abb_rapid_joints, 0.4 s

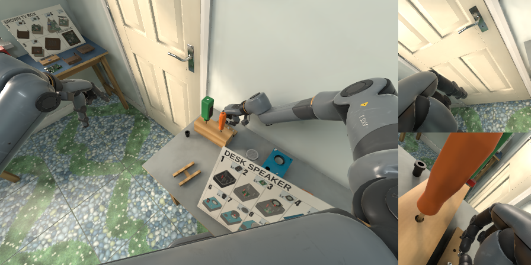R joints 64 56 -114 66 7 13 83, 629 -269 54, 0 -1 -100, 77 64 0, 0, tips 17 36 107, 25 54 109, 6 44 65, -13 41 58. L joints 21 57 -15 124 53 -80 25, 558 237 333, -1 0 -100, -94 34 1, 68, tips 17 12 122, 29 -101 125, 6 -44 75, -13 -40 66. Torso joints 768. Base. Head -11 54. Camera 123 -14 733, 57 -12 -81, -20 -98 0
T_ROB_R: MoveAbsJ [63.8,55.8,-114.3,66.2,6.6,13.4,82.9], vmax, fine, tool0;
T_ROB_R: g_MoveTo 0.0;
T_ROB_R: Set_thumb [17.3,36.0,107.5];
T_ROB_R: Set_index [24.5,53.8,108.7];
T_ROB_R: Set_middle [5.6,43.8,65.5];
T_ROB_R: Set_ring [-13.4,41.3,58.2];
T_ROB_L: MoveAbsJ [21.3,56.6,-14.9,123.9,53.0,-79.7,24.6], vmax, fine, tool0;
T_ROB_L: g_MoveTo 68.2;
T_ROB_L: Set_thumb [17.1,12.3,122.1];
T_ROB_L: Set_index [28.5,-100.8,125.2];
T_ROB_L: Set_middle [5.6,-44.0,74.8];
T_ROB_L: Set_ring [-13.1,-40.1,66.5];
Set_torso [768.4];
Set_base [0.0,0.0,0.0];
Set_head [-11.4,54.3];

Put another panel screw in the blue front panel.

T_ROB_R: MoveAbsJ [57.9,74.9,-108.3,85.8,1.9,10.4,76.8], vmax, fine, tool0;
T_ROB_R: Set_thumb [18.3,39.5,106.0];
T_ROB_R: Set_index [24.7,51.2,107.3];
T_ROB_R: Set_middle [5.6,43.8,65.4];
T_ROB_R: Set_ring [-13.2,41.4,58.1];
T_ROB_L: g_MoveTo 68.4;
T_ROB_L: Set_thumb [16.7,12.3,122.3];
T_ROB_L: Set_index [28.8,-105.0,123.5];
T_ROB_L: Set_middle [5.6,-44.0,74.9];
T_ROB_L: Set_ring [-13.4,-40.8,65.7];
